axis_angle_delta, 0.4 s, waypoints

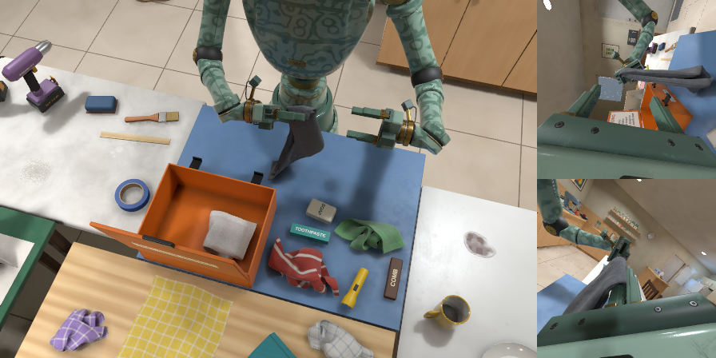R 424 71 317, 0 99 13, 64 -10 76, 3. L 409 214 316, 1 -100 0, 9 0 -100, 86. Base. Camera 1177 200 1368, -46 -14 -88, -25 97 -2

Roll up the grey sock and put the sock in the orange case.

right position: -0.4 0.0 0.4; rotation: 0.10 0.99 0.12 5.3; gripper: 0.0
left position: -0.1 0.1 0.7; rotation: -0.07 0.99 -0.13 0.4
base: -0.1 0.0 0.0
